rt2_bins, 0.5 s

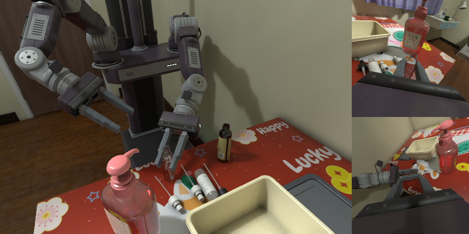R 602 -235 850, 58 63 -51, 62 -75 -23, 52. L 697 -163 741, 63 -66 -42, -72 -69 0, 30. Camera 1075 -279 1147, -77 31 -55, 41 91 -6

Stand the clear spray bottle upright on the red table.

0 128 128 128 128 128 128 134 128 128 122 128 128 128 196
